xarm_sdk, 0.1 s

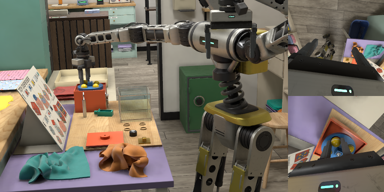R 364 -697 141, 0 0 -100, -95 -32 0, 30. L 340 420 444, 0 0 -100, 84 -54 0, 110. Base. Camera 1163 1461 697, -45 -85 -27, -88 47 -4
right.set_servo_cartesian([364.4, -696.8, 140.9, 179.9, 0.2, -71.1])
right.set_gripper_position(230)
left.set_servo_cartesian([339.7, 420.2, 444.0, 179.9, 0.1, 57.6])
left.set_gripper_position(850)
base.move(0.0, 0.0, 0.0)

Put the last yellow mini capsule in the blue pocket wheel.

right.set_servo_cartesian([364.5, -696.6, 136.6, 180.2, -0.2, -71.6])
right.set_gripper_position(200)
left.set_servo_cartesian([339.5, 420.3, 444.0, 179.9, 0.1, 57.6])
base.move(-0.2, 0.0, 0.0)
